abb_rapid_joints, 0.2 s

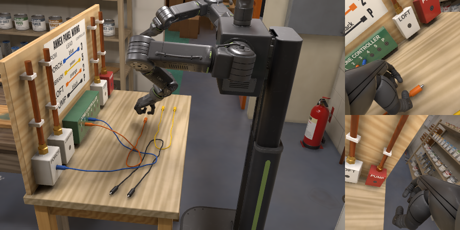R joints 133 78 -131 130 -120 74 -92, 463 -328 243, 6 10 -99, 86 -50 0, 12, tips 14 22 90, 14 57 92, 5 36 62, -8 33 56, -18 33 50. L joints 95 2 -130 113 -142 69 -42, 412 -54 41, 1 -12 -99, -100 -1 0, 10, tips 14 -23 90, 14 -56 91, 5 -36 62, -8 -34 55, -18 -33 50. Torso joints 792. Base. Camera 196 1214 735, 6 -88 -47, -99 -10 4
T_ROB_R: MoveAbsJ [132.8,78.1,-131.1,130.1,-119.7,74.3,-92.1], vmax, fine, tool0;
T_ROB_R: g_MoveTo 12.3;
T_ROB_R: Set_thumb [13.8,22.0,90.3];
T_ROB_R: Set_index [14.2,57.5,91.8];
T_ROB_R: Set_middle [5.3,36.3,62.1];
T_ROB_R: Set_ring [-8.0,33.5,55.7];
T_ROB_R: Set_little [-17.9,32.9,49.9];
T_ROB_L: MoveAbsJ [95.3,1.6,-130.2,113.4,-142.0,68.8,-42.3], vmax, fine, tool0;
T_ROB_L: g_MoveTo 10.2;
T_ROB_L: Set_thumb [14.3,-23.2,90.2];
T_ROB_L: Set_index [14.4,-55.9,91.3];
T_ROB_L: Set_middle [5.5,-36.1,61.8];
T_ROB_L: Set_ring [-8.0,-33.9,55.5];
T_ROB_L: Set_little [-17.5,-33.2,49.5];
Set_torso [792.5];
Set_base [0.0,0.0,0.0];

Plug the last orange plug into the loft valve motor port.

T_ROB_R: g_MoveTo 12.4;
T_ROB_R: Set_thumb [13.8,21.9,90.3];
T_ROB_R: Set_index [14.2,58.1,91.9];
T_ROB_R: Set_middle [5.3,36.3,62.2];
T_ROB_R: Set_ring [-8.0,33.4,55.7];
T_ROB_R: Set_little [-17.8,32.9,49.9];
T_ROB_L: MoveAbsJ [92.9,0.0,-130.9,110.7,-142.9,68.8,-41.6], vmax, fine, tool0;
T_ROB_L: g_MoveTo 12.5;
T_ROB_L: Set_thumb [14.3,-21.6,90.2];
T_ROB_L: Set_index [14.4,-57.4,91.3];
T_ROB_L: Set_middle [5.5,-36.2,62.0];
T_ROB_L: Set_little [-17.8,-33.2,49.0];
Set_base [0.2,0.0,0.0];
